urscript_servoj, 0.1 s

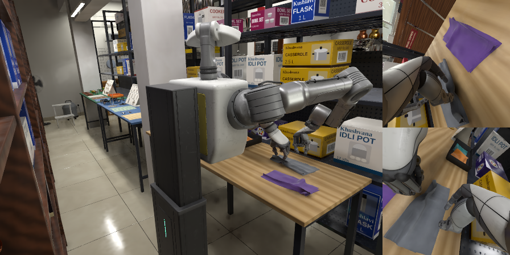R joints 93 31 -122 68 -27 37 116, 648 -12 73, -11 -18 -98, 12 97 -19, 19, tips 14 26 134, 17 76 135, 7 47 80, -11 43 71. L joints 83 47 -110 124 30 -40 31, 536 37 66, 35 20 -92, -7 98 18, 20, tips 14 -26 134, 16 -75 136, 7 -47 80, -11 -43 71. Torso joints 735. Base. Camera -484 -735 597, 50 82 -28, 84 -54 -6
servoj([1.6202, 0.5422, -2.1215, 1.1887, -0.4679, 0.6517, 2.0279]) # right
rq_move(208) # right
set_thumb([0.014, 0.026, 0.134]) # right
set_index([0.017, 0.076, 0.135]) # right
set_middle([0.007, 0.047, 0.080]) # right
set_ring([-0.011, 0.043, 0.071]) # right
servoj([1.4460, 0.8119, -1.9278, 2.1613, 0.5255, -0.6899, 0.5332]) # left
rq_move(207) # left
set_thumb([0.014, -0.026, 0.134]) # left
set_index([0.016, -0.075, 0.136]) # left
set_middle([0.007, -0.047, 0.080]) # left
set_ring([-0.011, -0.043, 0.071]) # left
set_torso([0.735])
set_base([0.000, 0.000, 0.0000])

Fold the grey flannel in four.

servoj([1.6306, 0.6265, -2.1324, 1.2980, -0.4760, 0.5379, 2.1068]) # right
set_thumb([0.015, 0.026, 0.134]) # right
set_index([0.016, 0.076, 0.135]) # right
set_ring([-0.011, 0.044, 0.071]) # right
servoj([1.4253, 0.8679, -1.8934, 2.1664, 0.5396, -0.6938, 0.6178]) # left
rq_move(206) # left
set_thumb([0.015, -0.026, 0.134]) # left
set_torso([0.734])
set_base([0.000, 0.000, -0.0002])
